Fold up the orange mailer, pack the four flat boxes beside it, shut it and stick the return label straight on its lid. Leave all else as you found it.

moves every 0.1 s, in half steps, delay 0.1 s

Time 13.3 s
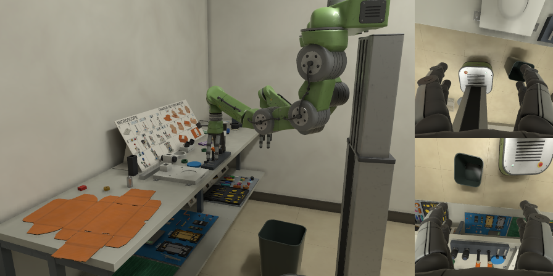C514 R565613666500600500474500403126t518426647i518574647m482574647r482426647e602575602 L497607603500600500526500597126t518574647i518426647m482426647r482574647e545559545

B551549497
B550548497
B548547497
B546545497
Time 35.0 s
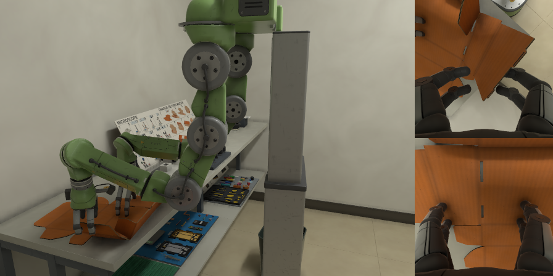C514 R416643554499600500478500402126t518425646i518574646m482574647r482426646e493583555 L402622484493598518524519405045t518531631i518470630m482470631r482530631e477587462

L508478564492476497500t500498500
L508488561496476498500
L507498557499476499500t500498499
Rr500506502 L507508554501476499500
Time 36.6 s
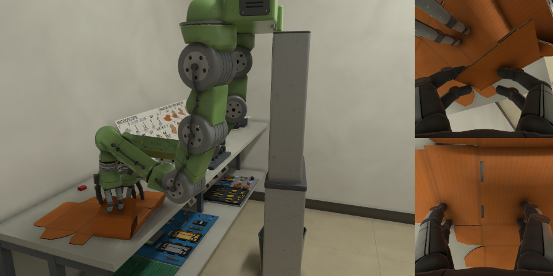C514 R416643554499600500478500402126t518426647i518574646m482574646r482426647e493583554 L408626513490599509558513419046t518527626i518465633m482471630r482529630e477587470

Lr500493498
Lt500499504m500503499r500497499
Li500508497m500499501r500500501
Lt500500505i500507496m500497501r500503501
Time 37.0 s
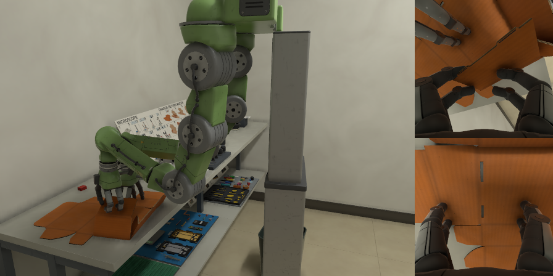C514 R416643554499600500478500402126t518425647i518574647m482574646r482426646e493583555 L409626513490599509558513419044t518527625i518466633m482477628r482523628e477587470

Rt499515504 Lt500501505i500505497m500496501r500504502
Rm500497502r500504502 Lt500502505m500496501r500504501
Li500504498r500503501
Rt499514504 Lt500503505m500497501r500502501
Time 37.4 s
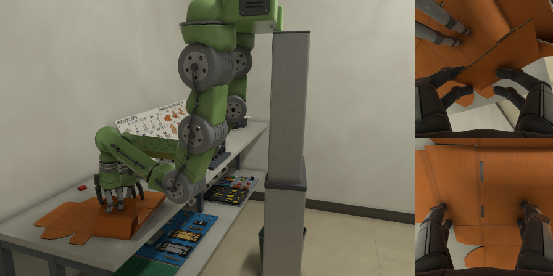C514 R416643554499600500478500402126t518425647i518574646m482574646r482426646e493583555 L409626513490599509558513420045t518526625i518466632m482474629r482526630e477587470

Lr500502501
hold
L488490478
Rr500504502 L483460456i500504499
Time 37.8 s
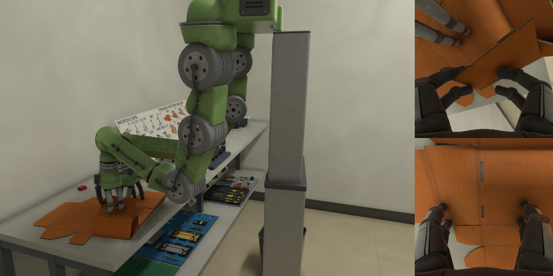C514 R416643554499600500478500402126t518425646i518574647m482574647r482426646e493583554 L409626513490599509558513420045t518526625i518466632m482473629r482528631e477587470

L480448431r500501500
Rt500515505 L476452419t500501501i500501500m500498500
Rr500505502 L475468409r500501500
L472478406r500501500
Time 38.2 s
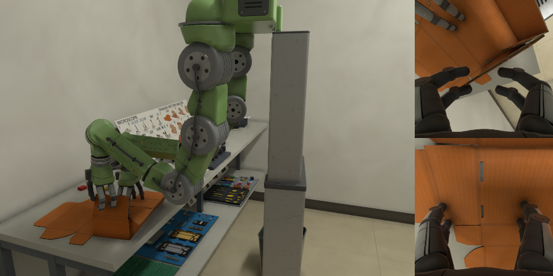C514 R416643554499600500479500402126t519425646i518574647m482574647r482426647e493583555 L404615496489599510559515420044t518530630i518469631m482470630r482529631e476586466

L450496437499508499500
L420514482497518500500
L401526511497522500500
L399532518499522501500
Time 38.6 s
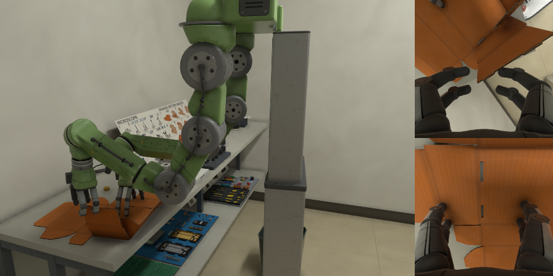C514 R416643554499600500479500402126t519425647i518574647m482574647r482426647e493583555 L390617489491599510550513415044t518530630i518469631m482470630r482530631e465583466

L405542518500516500500
L415556517501508501500
L443574512
Rt499515505 L477590505500500503500
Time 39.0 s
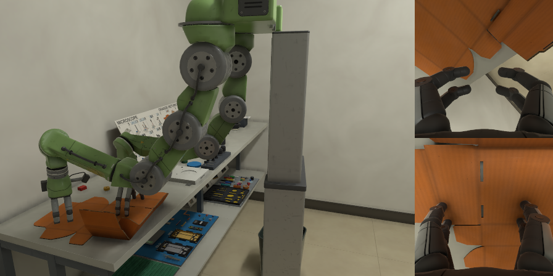C514 R416643554499600500479500402126t519425647i518574647m482574647r482426647e493583555 L374626492492599511544513411044t518530630i518469631m482470630r482530631e452578469

L499588501
Rm500498501 L504574502
Rt499515504r500506502 L501556501
L499542501
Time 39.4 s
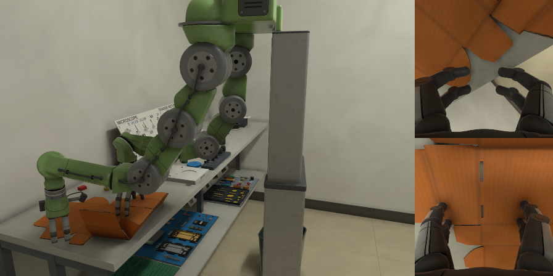C514 R416643554499600500479500402126t519425647i518574647m482574647r482426647e493583555 L374643492492599511544513411044t518530630i518469631m482470630r482530631e454579468

L499528501
L500512506
L498504510
L500504514t500500501
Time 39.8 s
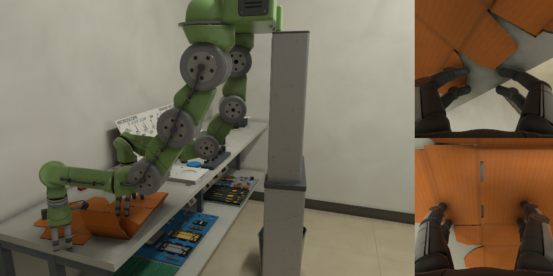C514 R416643554499600500478500402126t519425646i518574647m482574647r482426647e493583555 L374647493491599511544514411044t518530630i518469631m482470630r482530631e454579469

Rm500497500 L501504516
L504504519
L505506517
Ri500486505m500498501 L505506514t500496500
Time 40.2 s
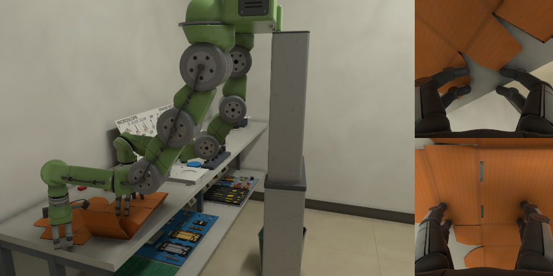C514 R416643554499600500479500402126t519425646i518574647m482573646r482425646e493583555 L374646494491599510543513411049t518534631i518469631m482470630r482530631e453579469

L505504511t500494500
L505502511
L505498509507498502500t501492499
Rt498515505 L505494509513498505500t501491498
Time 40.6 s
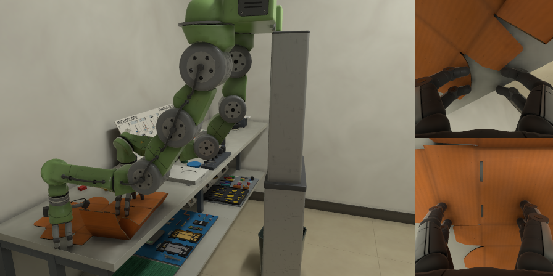C514 R416643554499600500479499402126t519425646i518574647m482574646r482425646e493583555 L374646495491599511542514410049t518535632i518469631m482470630r482530631e454579469

Rt498516505m500499501 L505490509517496506500t501490497
Ri500487504r500507503 L507484510520496506500t500489496
L508480514514496503500
L508478520507496502500t500488496
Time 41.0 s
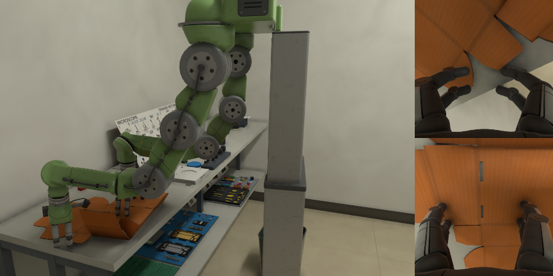C514 R416643554499600500478499402126t518425646i518573647m482574647r482425646e493583555 L374642494485597522541526413048t518534632i518469631m482470630r482530631e458582466

Rt499516505 L508478526501498499500t501488496
L507482531497498494500t501488496
L507486534495496494500
L507490537492496494500
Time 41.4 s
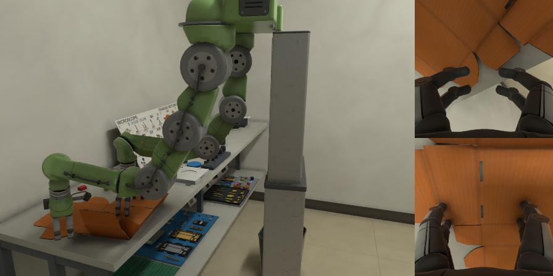C514 R416643554499600500478500402126t518425646i518574647m482574647r482426647e493583555 L375636497486597521541525412042t519528627i518469631m482470630r482530631e458581468

Rt499516505r500507502 L504494537490496495500t500495502
Rt499516505i500487504r500507502 L503498535490498495500t500499504
L506502536492498494500t500502505
L504506537493498496500t500504506
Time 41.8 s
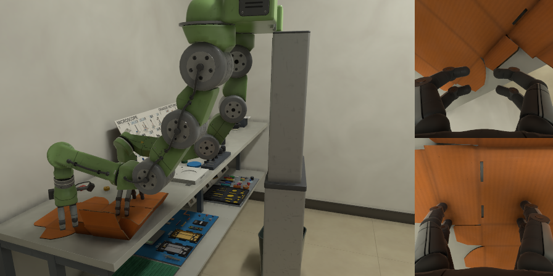C514 R416643554499600500478500402126t518426647i518574646m482574647r482426647e493583555 L377633503490598514543517411036t519522625i518470631m482470630r482530631e455579472

L506514538494500497500t500505507
L506520536t500507507
L506526533t500508508
L505528531t500508505
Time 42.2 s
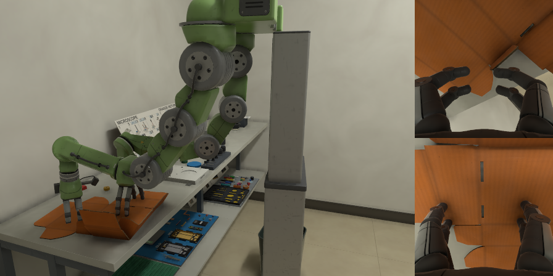C514 R416643554499600500478500402126t518426647i518574646m482575647r482427647e493583555 L379634511492599511543513411041t519526631i518469631m482470630r482530631e454578476

L503520530t500505502
Rt499515505 L505522528
L503524524t499501499
L504528521
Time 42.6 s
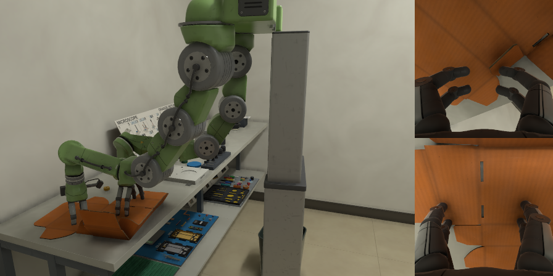C514 R416643554499600500478500402126t518426647i518574646m482574647r482426647e493583554 L380638517491599511543513411047t519533634i518469631m482470630r482530631e454578478

Ri500486504r500506502 L502532517t500499498
L500532514t500499498
Rt499514504 L498524510t500498498
Rm500498501r500506503 L498512504
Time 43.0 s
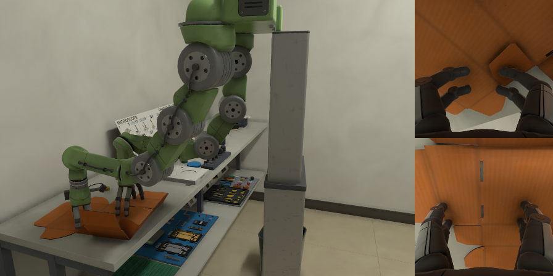C514 R416643554499600500478500402126t518425647i518574646m482574647r482426646e493583554 L380644520491599511543513411046t518532631i518469631m482470630r482530631e454577479

Ri500486505
Rr500506503 Lt500498500
hold
R510518499m500498500r500506502 L496486490t501498501
R508492500499500499500t500512503i500488503m500497500 L492456471500498503500
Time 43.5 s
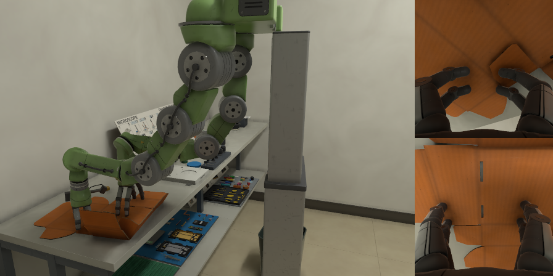C514 R417643554499600500478500402126t518427647i518574647m482574647r482426647e494583554 L381644519492599511543513411044t518529630i518470631m482470630r482530631e454578479

R507466502t500505501i500491501m500493500r500507500 L487446454
R504444499t501496499i500492499m500489500r500510499 L492454447
R507434499501502501500t500492497i500495497m500489499r500507498 L494454453t500501500
R510434499t500494498i500493498m500489499r500508498 L497446465t500502500r500501500
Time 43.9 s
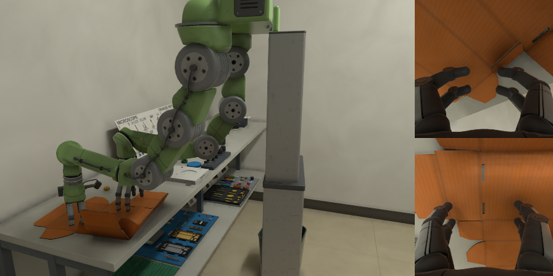C514 R417636554500600500478500402116t518430648i518562648m482564647r482437648e494582555 L378635511490599511544514411043t519529631i518470631m482470630r482530631e456579474

R516448502500508500500i500491499m500489500r500510499 L510454488496510498500t500506504i500494506m500494506r500507506
R518466505499514499500i500489500m500487500r500512500 L532474511493526496500t500509510i500488514m500490513r500512514
R521482505499520499500i500488500m500487499r500513500 L546490526492534494500t499511514i500493512m500489514r500507512
R521490502500524500500i500488495m500488495r500513496 L549492528492536497500i500494508m500493509r500506508
